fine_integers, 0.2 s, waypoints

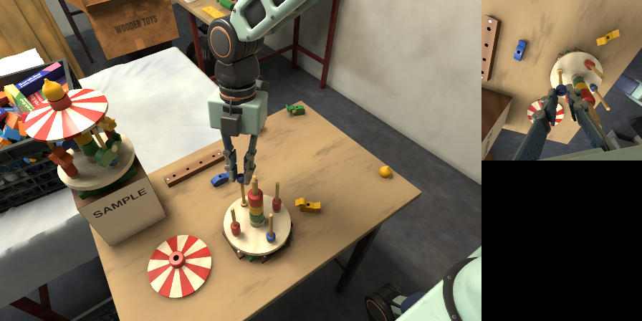R 465 148 163, -11 13 -99, -76 -65 1, 19. Base. Camera 105 330 656, 59 -31 -75, -53 -85 -7
46516,14764,16296,-27841,12817,2429,1938,0,0,0

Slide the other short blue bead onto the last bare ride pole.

46517,14764,13696,-27757,12871,2462,986,0,-1,0
